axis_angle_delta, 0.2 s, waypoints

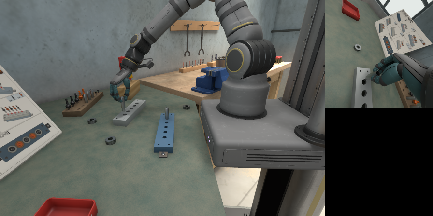R 476 -65 959, 1 -1 -100, 75 66 0, 9, tips 13 27 104, 21 49 105, 6 49 105. Base. Camera 262 509 1167, 10 -91 -39, -100 -9 -4

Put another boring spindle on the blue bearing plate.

position: -6.7 3.0 0.1; rotation: 0.04 0.04 1.00 19.0; gripper: 0.0; thumb: 0.1 0.6 -0.1; index: -0.1 -0.3 -0.1; middle: 0.0 -0.2 -0.1
base: 0.0 0.0 0.0
